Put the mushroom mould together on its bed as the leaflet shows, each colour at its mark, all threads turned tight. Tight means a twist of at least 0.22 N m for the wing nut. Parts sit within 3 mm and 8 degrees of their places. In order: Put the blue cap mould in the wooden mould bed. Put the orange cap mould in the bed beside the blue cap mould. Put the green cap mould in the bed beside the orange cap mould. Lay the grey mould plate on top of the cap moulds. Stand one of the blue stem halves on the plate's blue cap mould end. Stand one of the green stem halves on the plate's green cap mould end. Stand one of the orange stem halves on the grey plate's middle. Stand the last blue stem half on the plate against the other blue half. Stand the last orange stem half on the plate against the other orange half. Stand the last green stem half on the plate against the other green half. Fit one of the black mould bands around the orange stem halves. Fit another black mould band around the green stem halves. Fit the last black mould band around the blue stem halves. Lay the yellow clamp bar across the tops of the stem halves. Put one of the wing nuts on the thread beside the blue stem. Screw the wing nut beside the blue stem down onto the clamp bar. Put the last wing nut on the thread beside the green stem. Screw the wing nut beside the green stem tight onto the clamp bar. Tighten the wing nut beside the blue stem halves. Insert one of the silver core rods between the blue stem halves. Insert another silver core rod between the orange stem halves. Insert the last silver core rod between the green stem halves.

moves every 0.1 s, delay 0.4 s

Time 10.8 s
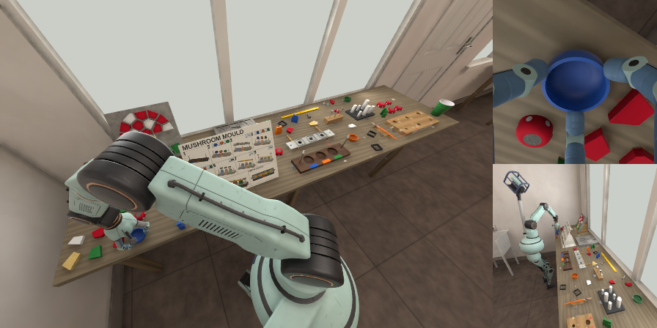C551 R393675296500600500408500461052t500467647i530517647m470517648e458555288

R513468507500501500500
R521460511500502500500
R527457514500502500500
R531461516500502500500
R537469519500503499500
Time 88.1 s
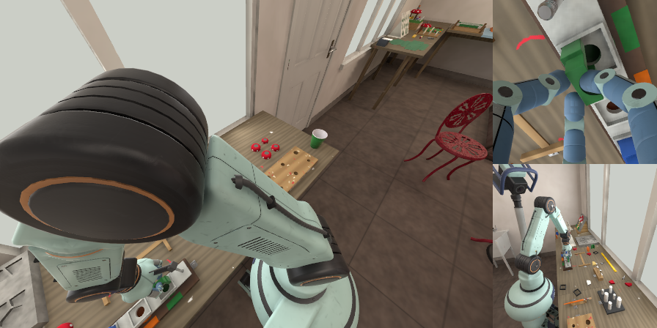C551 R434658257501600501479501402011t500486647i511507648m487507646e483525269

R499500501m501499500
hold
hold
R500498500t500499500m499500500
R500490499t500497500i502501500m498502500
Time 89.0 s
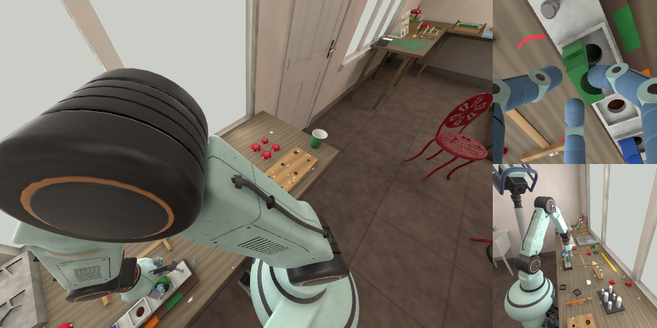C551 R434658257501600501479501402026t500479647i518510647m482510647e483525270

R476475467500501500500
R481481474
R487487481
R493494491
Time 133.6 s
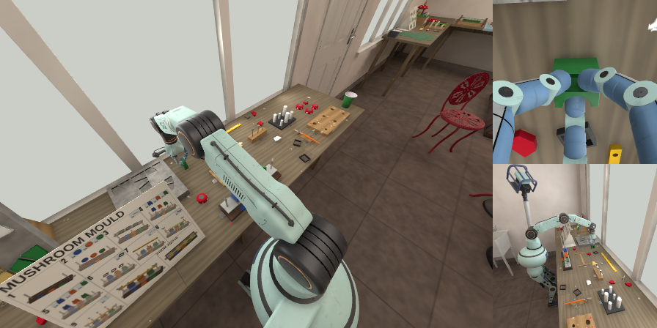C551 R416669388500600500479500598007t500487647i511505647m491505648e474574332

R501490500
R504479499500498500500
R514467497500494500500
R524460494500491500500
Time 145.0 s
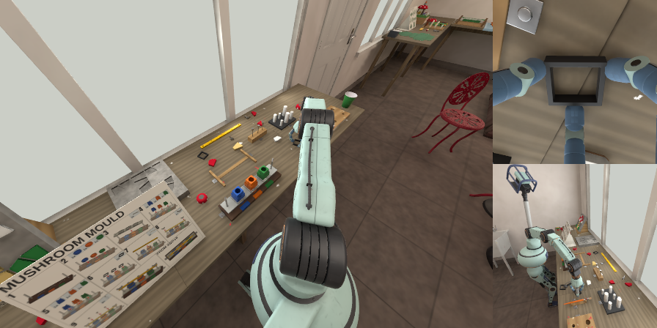C551 R581679439500600500420500440049t500465647i530518647m476513647e560586360

R499490498t500502500i499500500m501500500
R496478495t500503500i497501500
R490467488500501500500t500504500i496501501m502500501
R483461481500503500500t500506499i494499500m503499500
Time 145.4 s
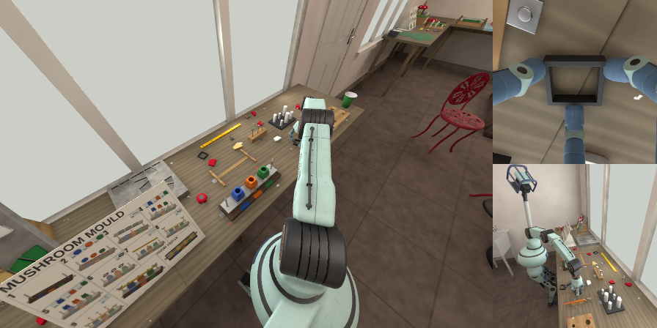C551 R581679439500600500420500440047t500465647i530517646m478512646e560586360

R478457476500504500500t500506499i492496500m505497499
R474459472499504500500i492494498m507496497
R470467467499504500500
R468475464499504500500
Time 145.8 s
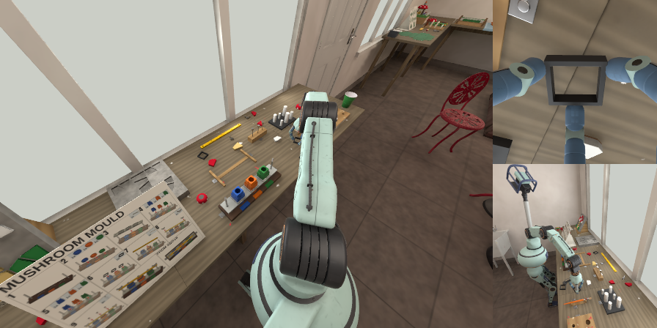C551 R579670436500600500420500440049t500465647i531519647m477514647e558576358

R466480462499505501500
R464484460499506501500
R464486460499505500500
R464486460499505500500
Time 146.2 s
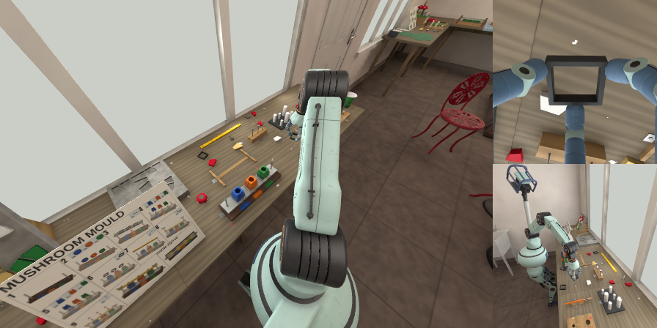C551 R568654424500600501416501445048t500466647i530519648m477513647e550551348

R463486460499505500500
R464486461499505501500
R464488460499506501500
R463492459499506500500
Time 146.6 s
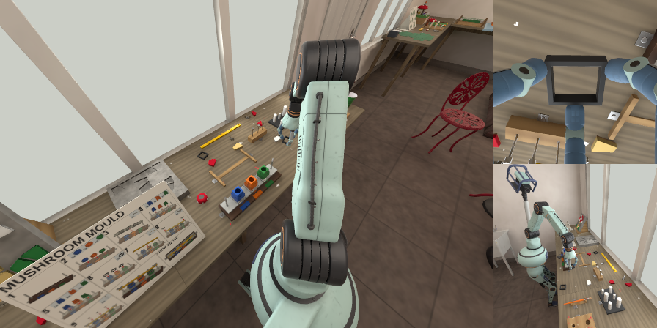C551 R553646407500600501412501452048t500466647i530519648m477513647e541534335

R462499458499505500500
R463505460499505501500
R464512461499506501500
R465517462499506501500
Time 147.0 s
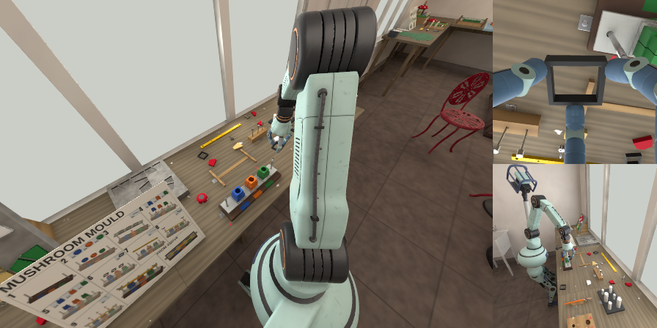C551 R538640389500600501409501459048t500466647i530519648m477513647e533523321

R466520463500505501500
R468520465500504501500
R477517474499503501500
R485513484499502500500
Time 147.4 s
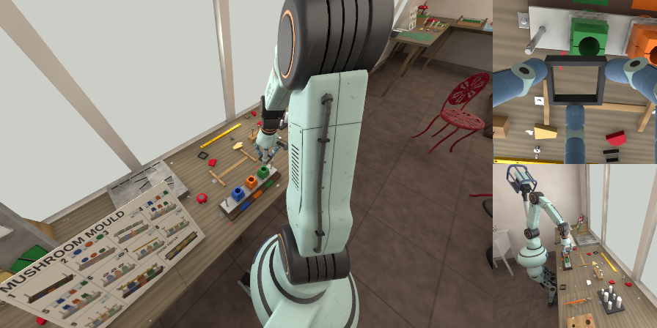C551 R522642371501600500406501467048t500466647i530519648m477513647e527517310

R492508492
R497503497500501501500
hold
hold
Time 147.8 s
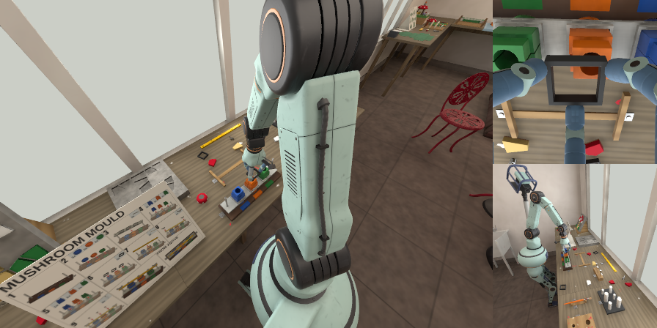C551 R510650356500600500404500473048t500466647i530519648m477513647e522516307

R500501500
R501503500499499499500
R502504500
R501505500499500499500
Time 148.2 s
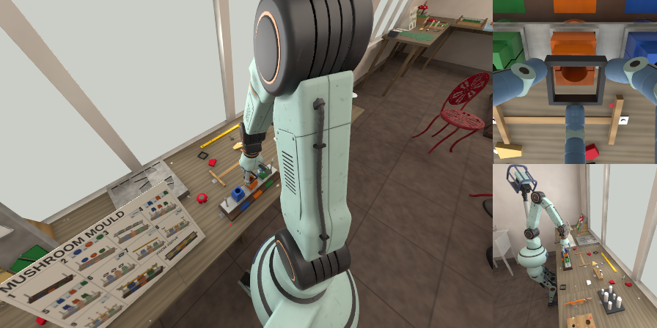C551 R507652354500600500403500475048t500466647i530519648m477513647e521517307

R500506500
R500506500
R500506500
R500506500
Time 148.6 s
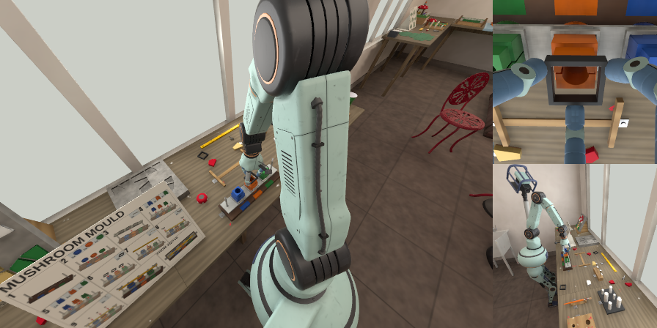C551 R508653354501600499403501474048t500466647i530519648m477513647e521517308

R500506500
R500505500
R500505500
R500506500
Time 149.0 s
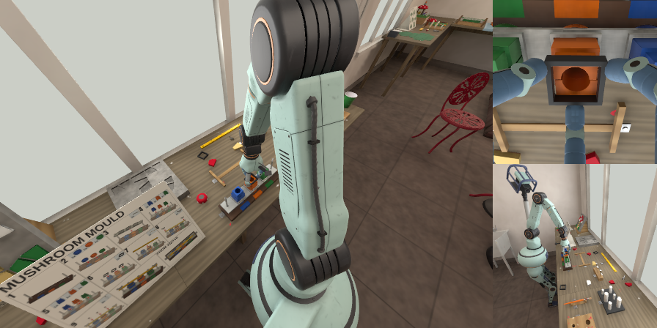C551 R508656354501600499403501474048t500466647i530519648m477513647e520519311

R500506500
R500505500
R500503500
hold
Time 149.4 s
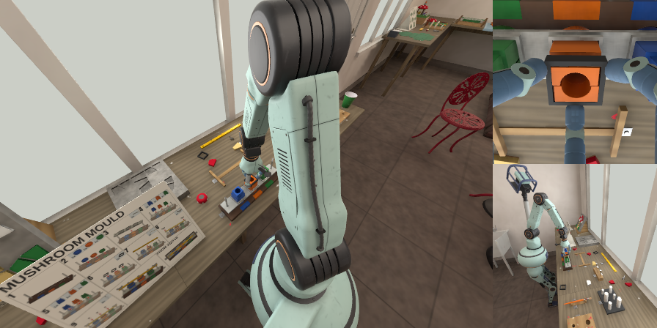C551 R508658354501600499403501474048t500466647i530519648m477513647e519520313

Rt500500499i499497498m502499499
Ri499495497m503498498
Ri499496498m503498499
Ri498499500m501500500
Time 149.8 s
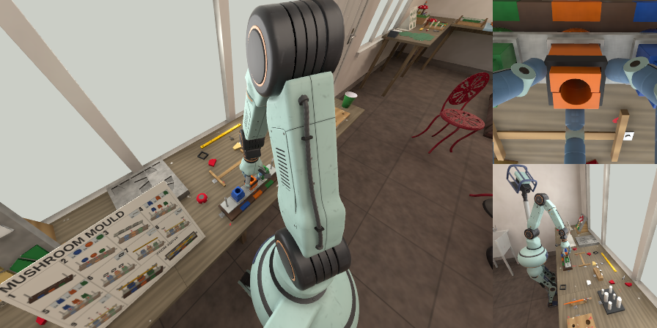C551 R508660354501600499403501474048t500466647i530519648m478513647e518521314

Rt500501501i499502502m498501501
Rt500498500i501503501m497502500
Rt500496500i503503500m495503500
Rt500489499i509505499m485508499
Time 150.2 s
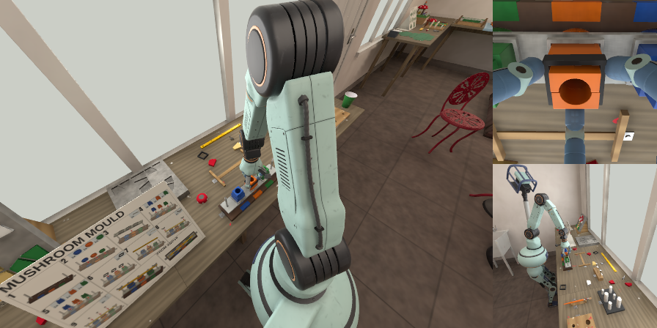C551 R508660354501600499403501474049t500464647i532517646m478513647e518521314

Rt500494500i505502500m487507500
R500499500i503501500
Rt500501500i500499500
Rm499501500
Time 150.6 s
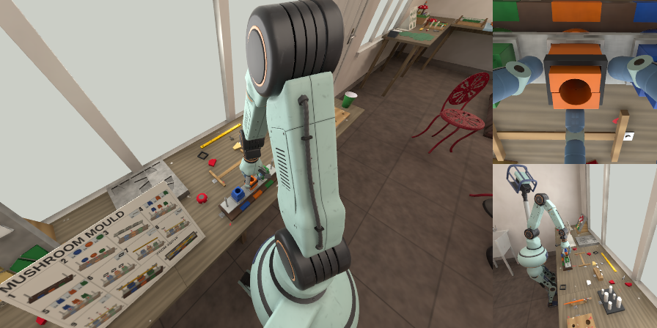C551 R508660354501600499403501474056t500461647i534520647m474515647e518521314

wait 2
R501491500t500501500i499499500
R504481502500502500500
R515474509500509500500
R527470517500517500500
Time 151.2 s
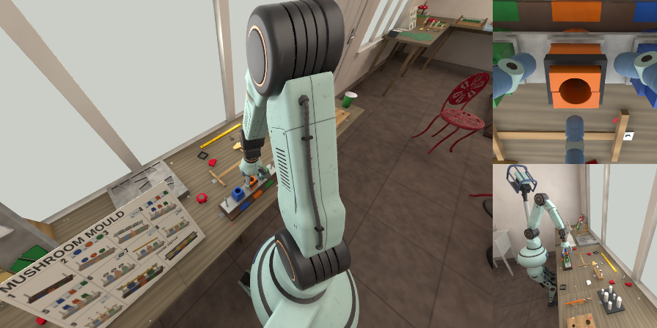C551 R508660354501600499403501474071t500456647i538522647m463522647e518521314

R537473525500524500500
R544477528500528499500
R548482531500530499500
R549486531501531499500
